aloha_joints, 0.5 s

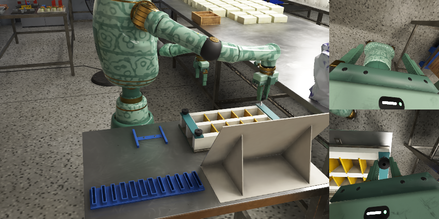R joints 70 47 -70 60 -136 100 -125, 551 -425 915, -1 0 -100, 96 26 -1, 29. L joints 28 -6 -38 87 63 -138 94, 412 13 836, 0 0 -100, 0 -100 0, 110. Torso joints 378. Base. Camera -201 -1587 1545, 21 86 -47, 97 -24 1
[0.490, -0.096, -0.669, 1.515, 1.102, -2.414, 1.634, 1.00, 1.223, 0.820, -1.222, 1.046, -2.367, 1.741, -2.182, 0.26, 0.378, 0.000, 0.000, 0.000]

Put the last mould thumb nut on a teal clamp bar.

[0.490, -0.096, -0.668, 1.515, 1.103, -2.414, 1.634, 1.00, 1.213, 0.821, -1.222, 1.042, -2.363, 1.722, -2.176, 0.00, 0.378, 0.000, 0.000, 0.000]
